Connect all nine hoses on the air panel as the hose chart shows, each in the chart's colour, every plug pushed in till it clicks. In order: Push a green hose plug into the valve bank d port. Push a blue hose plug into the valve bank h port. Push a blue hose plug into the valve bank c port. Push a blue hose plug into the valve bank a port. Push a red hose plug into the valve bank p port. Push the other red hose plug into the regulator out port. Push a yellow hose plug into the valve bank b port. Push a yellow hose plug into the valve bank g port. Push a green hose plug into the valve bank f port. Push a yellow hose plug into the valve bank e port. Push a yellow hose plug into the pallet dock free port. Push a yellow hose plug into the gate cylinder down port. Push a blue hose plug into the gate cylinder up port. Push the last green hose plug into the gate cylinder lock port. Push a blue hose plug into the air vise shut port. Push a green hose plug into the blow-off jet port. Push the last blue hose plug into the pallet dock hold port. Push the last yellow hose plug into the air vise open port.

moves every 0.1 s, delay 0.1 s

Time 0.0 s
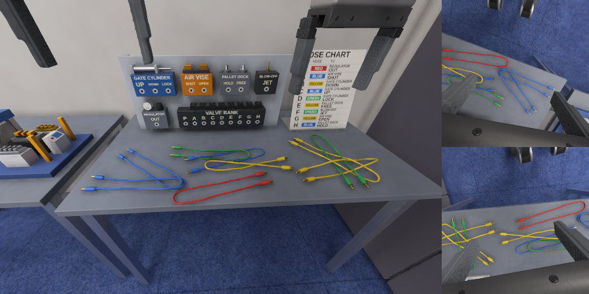C537 R542524315500600500402500481110e596485270 L458513306500600500402500481110e419473247 E489537

hold
R500498500 L500498500
R500491500e500491500 L500491500e500491500
R500483500e500482500 L500483500e500482500
R500477500e500477500 L500477500e500478500
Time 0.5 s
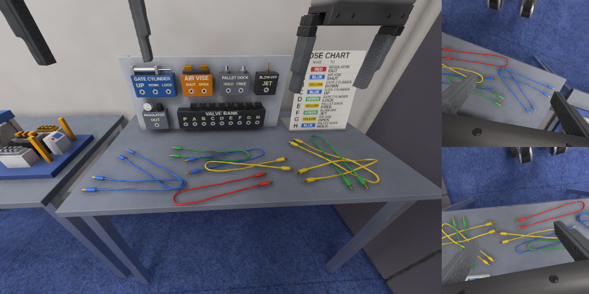C537 R542524315500600500402500481110e596485270 L459513306500600500402500481110e419473247 E489537

R500473500e498477500 L500473500e501478500
R500474500e499477500 L500474500e501478500
R500477500e500478500 L500477500e500478500
R500480500e500479500 L500480500e500479500
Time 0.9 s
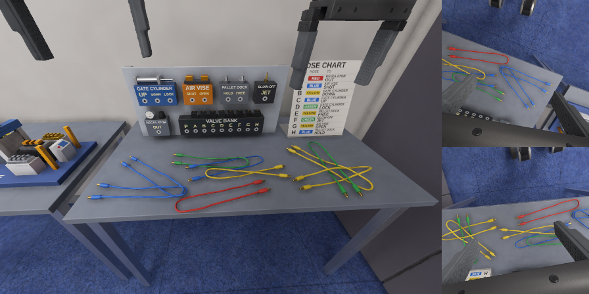C537 R542522315500600500402500481110e596485270 L458511306500600500402500481110e420473247 E489537

R500481500e500480500 L500481500e500480500
R500481500e500480500 L500481500e500480500
R500485500e502481500 L500485500e498480500
R500492500e502488501 L500492500e498486500
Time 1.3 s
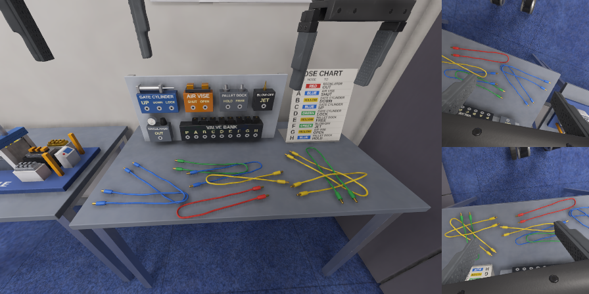C537 R542523315500600500402500481110e596485270 L459512306500600500402500481110e420473247 E489537

hold
hold
hold
hold
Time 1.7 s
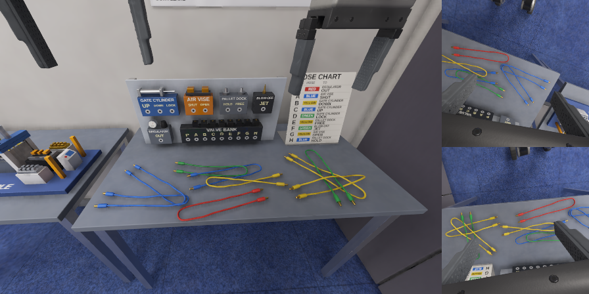C537 R542524315500600500402500481110e596485270 L458513306500600500402500481110e419473247 E489537

hold
R500500500 B507500495
B521500484
B537499472
L500502505 B548498464
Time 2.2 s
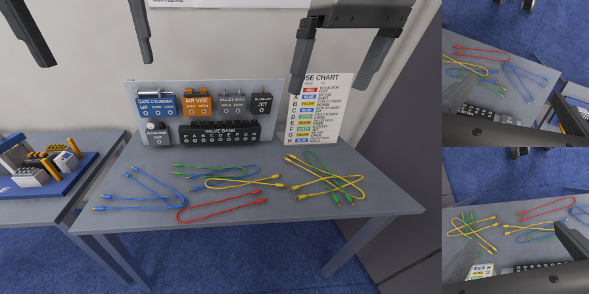C537 R542524315500600501402500481110e596485271 L458513306500600501402500481110e419473248 E489537

R501501503 B552498462
B547499465
B536499473
B519500485
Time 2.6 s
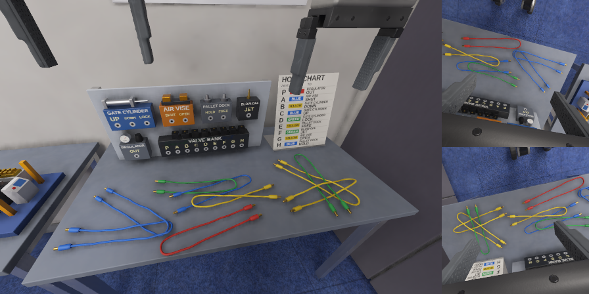C537 R542524315500600500402500481110e597485270 L459513306500600500402500481110e419473249 E489537

R500499497 B510500496
B515500502
B531500504
B546500504
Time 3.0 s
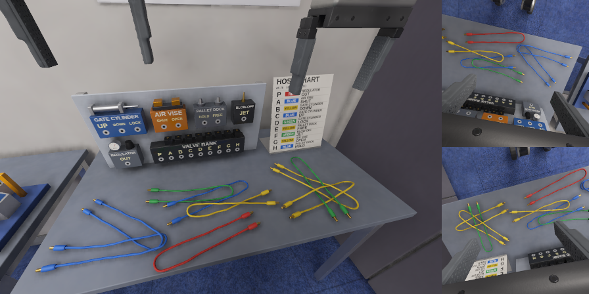C537 R542524315500600501402500481110e596486271 L459513306500600501402500481110e419473248 E489536

B553500504
B551500504
B542500503
R500499498 B527500502
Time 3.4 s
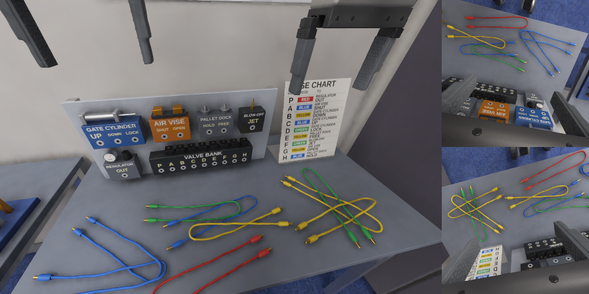C537 R542524315500600500402500481110e597485269 L458513306500600500402500481110e419473247 E489537

B511500501
hold
hold
hold
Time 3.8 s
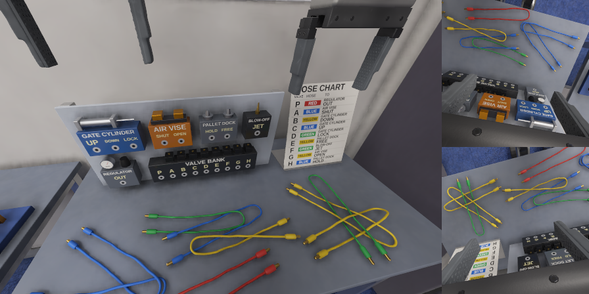C537 R542524315500600500402500481110e596485270 L459513306500600500402500481110e419473247 E489537

hold
hold
hold
hold
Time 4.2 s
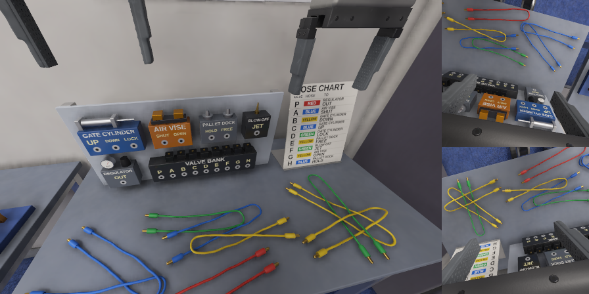C537 R542524315500600500402500481110e596485270 L459513306500600500402500481110e419473247 E489537

hold
E501503
E505519
E511543
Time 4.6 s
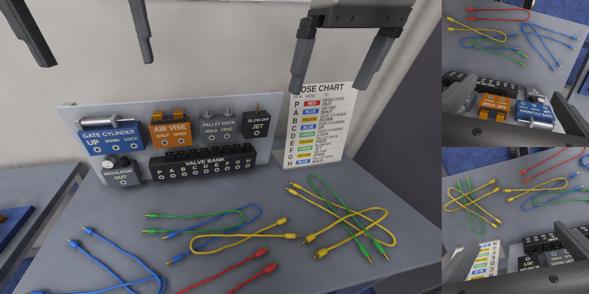C538 R542524315500600500402500481110e597485270 L459512306500600500402500481110e419472248 E490538

E515561
E514558
hold
hold
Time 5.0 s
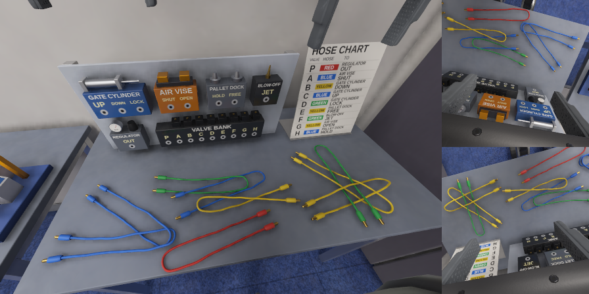C551 R548518314500600500401500487110e599479266 L464507310500600500401500487110e421467254 E493551

hold
hold
hold
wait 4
R500499499500502501500
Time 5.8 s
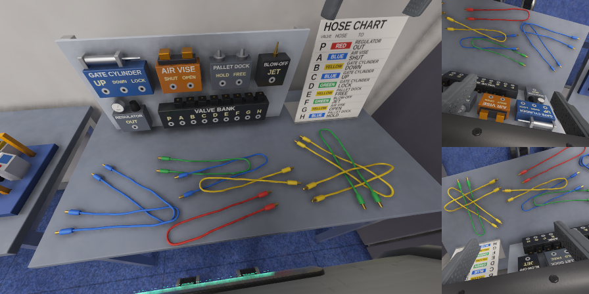C552 R548518314500600500401500488110e599479266 L464506311500600500401500487110e421466255 E493552

R501499498500504503500
R501499497500505504500
R501498496500507505500e510508497
R501497495500509506500e512510497
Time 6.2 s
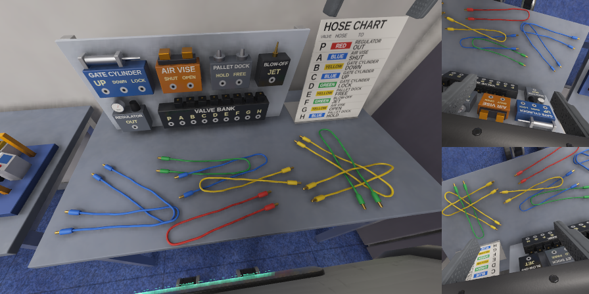C552 R548517313494600500400494495110e602480265 L464506311500600500401500487110e421466255 E493552

R502497495500510507500e513511495
R502496494500511509500e514512494
R502496492499513510500e516515493
R503495491498515511500e517517492
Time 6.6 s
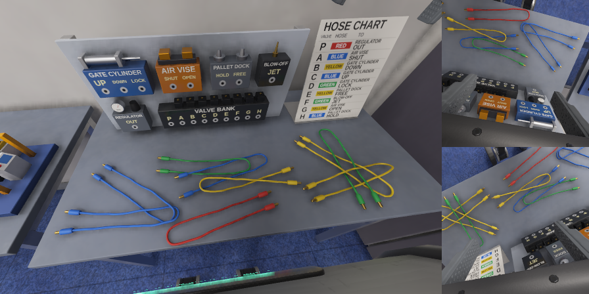C552 R549515310480598502403480515110e608486262 L464506311500600500401500487110e421466255 E493552

R503495490497516512500e517519491
R503494490497517513500e518521490
R504493489496518514500e518524490
R504492487495518515500e518526489
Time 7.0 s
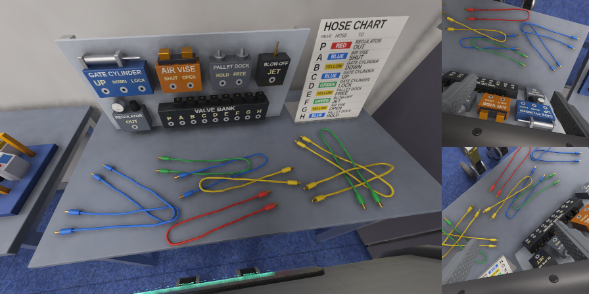C552 R551513306464593504414465537110e616495258 L464506311500600500401500487110e421466255 E493552

R505493486493519516500e518529489
R505492485492520518500e517532488
R506492484490520519500e516536487
R506491483489520520500e513537488
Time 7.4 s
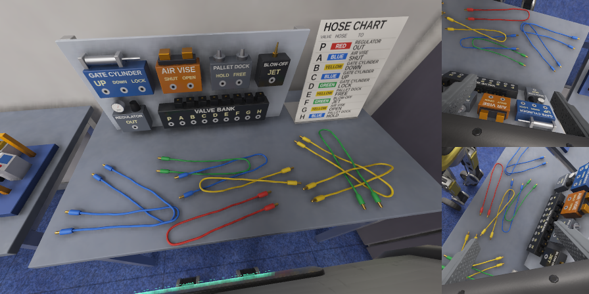C552 R553509299443582508440452564110e623509253 L464506311500600500401500487110e421466255 E493552

R506491482487520521500e511539488
R505490480485519523500
R503488480482517526500
R498483478478513531500
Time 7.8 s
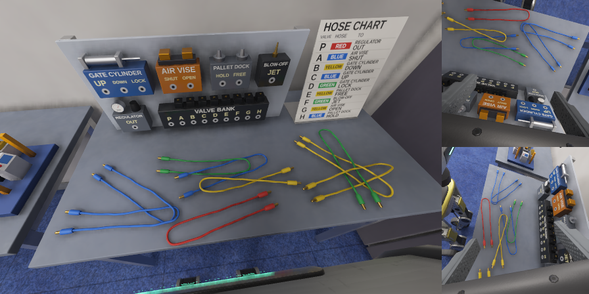C552 R555504290418556511483457589110e627527248 L464506311500600500401500487110e421466255 E493552

R490474478475506536500
R483465482475498538500e496536503
R482460489478492535500e495524511
R485459495480490531500e495515514
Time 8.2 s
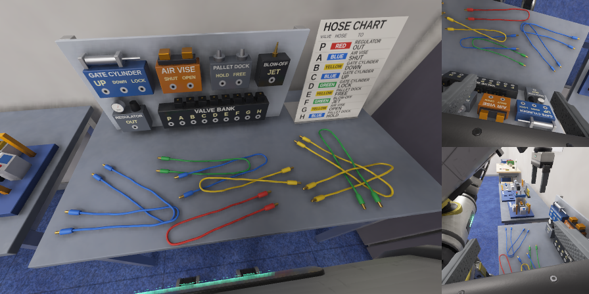C552 R549491283401514498496483598110e626542249 L464506311500600500401500487110e421466255 E493552

R489460500480490528500e495510514
R492461505480490527500e495508515
R495462511478490526500e495506515
R497465516476491524500e494505516
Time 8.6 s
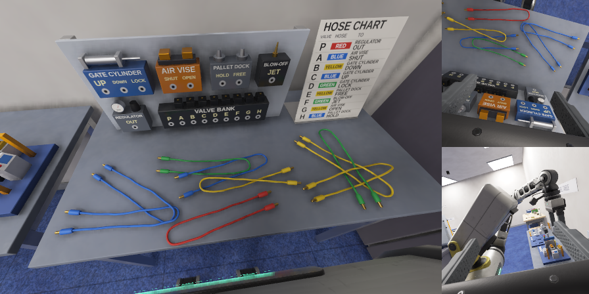C552 R546474285405471485482510598110e624545255 L464506311500600500401500487110e421466255 E493552

R497468522474491522500e494504517
R496472527472491520500e494502517
R494478532470491517500
R491484536469491514500
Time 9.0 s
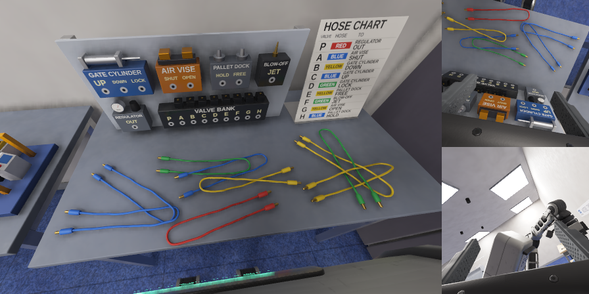C552 R543461297422438494459544580110e621547262 L464506311500600500401500487110e421466255 E493552

R487490539468491512500e493498518
R482497541466490509500e493496518
R476504540465488507500e492495519
R469510536464487505500e490493520
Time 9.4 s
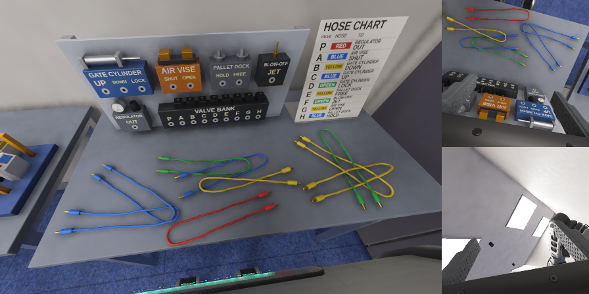C552 R536460312429430512442566548110e617545271 L464506311500600500401500487110e421466255 E493552

R462515531463485501500e489491521
R455521525462483499500e488491522
R449527518461482497500
R443533509462482493500
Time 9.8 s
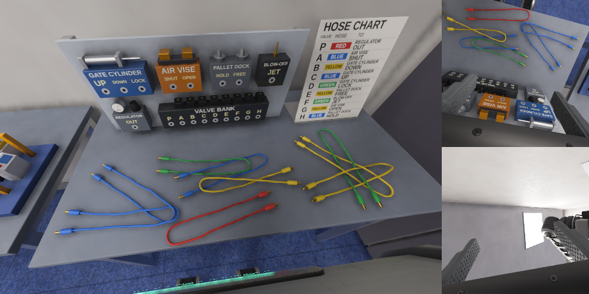C552 R514470323422446531439577482110e612542280 L464506311500600500401500487110e421466255 E493552

R441538500463482490500
R442543493463484487500
R445549486465486484500e486477518
R451553481468488482500e487474515
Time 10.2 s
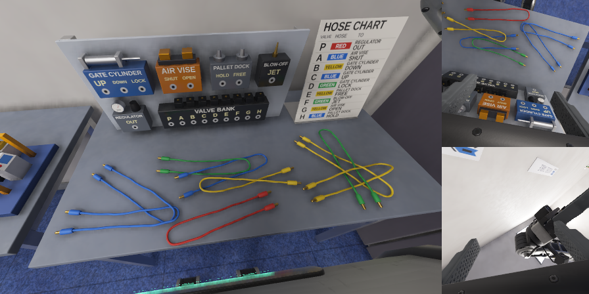C552 R492486320408475532460566437110e605534290 L464506311500600500401500487110e421466255 E493552

R459555478470491480500e486474513 Le499500500
R467557476472493478500e486476512
R475558475474496477500e487475510
R484557475477498476500e487475508
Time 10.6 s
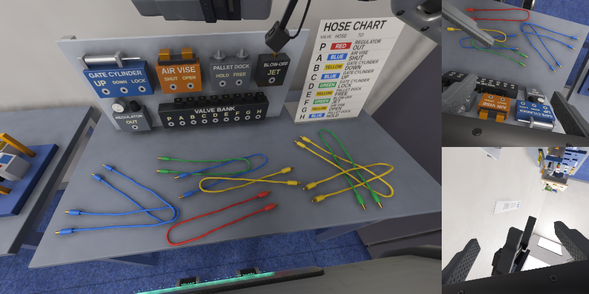C552 R477510310404516524485541410110e599524295 L464506311500600500401500487110e421466255 E493552

R492554475480499476500e487475506
R499551477482501477500e488476504
R505547480484503478500e490476502
R510543483486503479500e490479501
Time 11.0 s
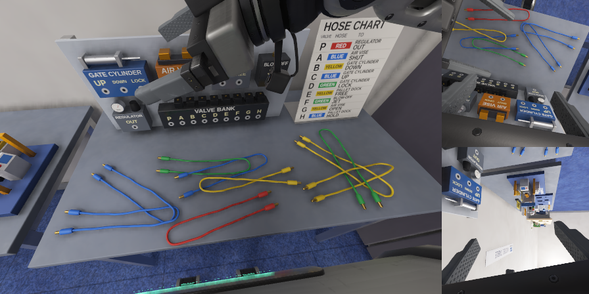C552 R476532300416553515494519402110e594514297 L464506311500600500401500487110e421466255 E493552

R513538485488504480500e490481501
R515533486490504481500e491482500
R516528489492504483500e492484499
R515523491494504486500e493487499
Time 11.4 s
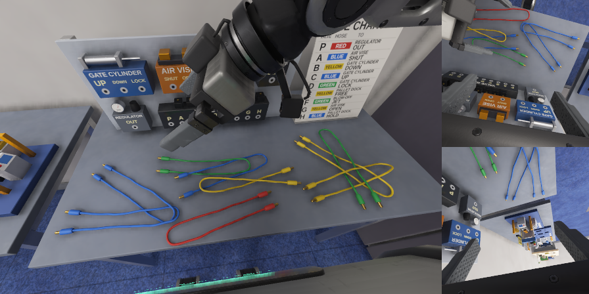C552 R483548294437577509490504401110e590506297 L464506311500600500401500487110e421466255 E493552

R514519493495504488500e494489499
R513515494496504490500e495490498
R510511495497503492500e496492499
R507507497498502494500e497495500
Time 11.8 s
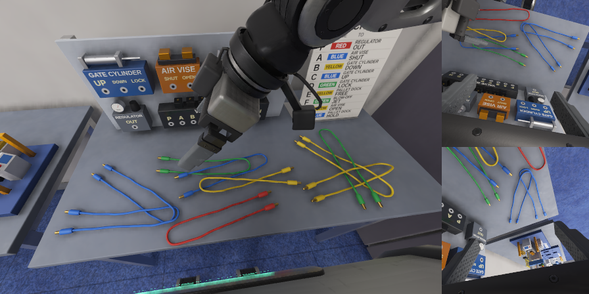C552 R488554291449585508486501401110e588502296 L464506311500600500401500487110e421466255 E493552

R504504498499501496500e498497500
Re499499500
hold
hold
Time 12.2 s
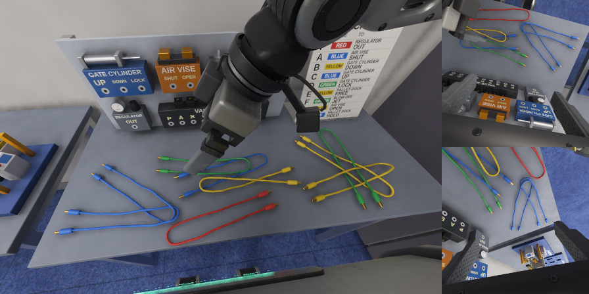C552 R489555291451587508485500401110e587501296 L464506311500600500401500487110e421466255 E493552

hold
R496508505500500500489
R491516511500500500470
R485524516
R482530520500500500478
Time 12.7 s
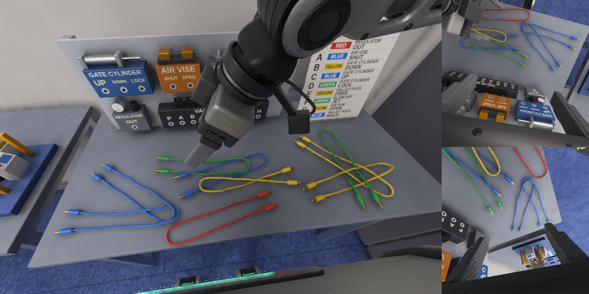C552 R486559294451587508485500401080e583504299 L464506311500600500401500487110e421466255 E493552

R480534523e479516515
R479536524500500501482e477517514
R478537525
R478538525500501500491
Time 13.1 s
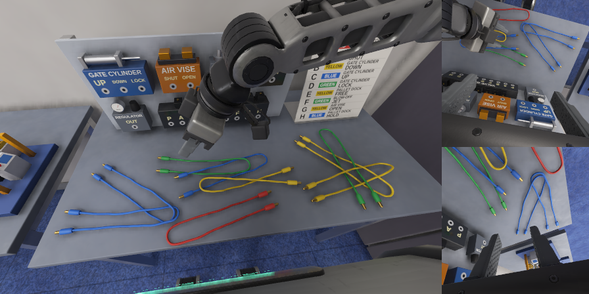C552 R478574304451587507485500401040e574512306 L464506311500600500401500487110e421466255 E493552

R478538525
R478537525
R478537525
R478537525e474524505
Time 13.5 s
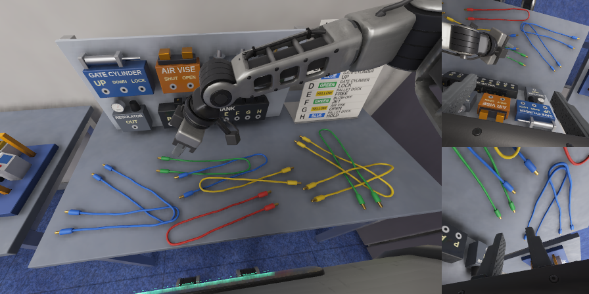C552 R468591314451587507485500401031e563524310 L464506311500600500401500487110e421466255 E493552

R478537525e472523504
R478535525
R481531522
R484526518
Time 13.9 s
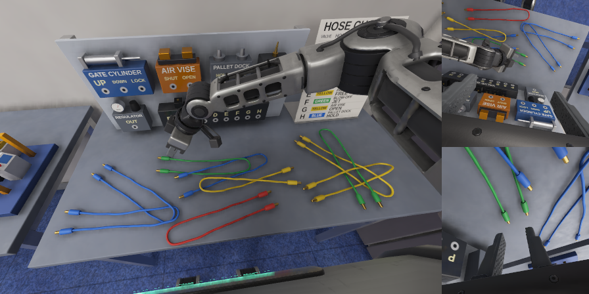C552 R458608325451587507485500401031e551534310 L464506311500600500401500487110e421466255 E493552

R489519513
R493512509
hold
R499501502
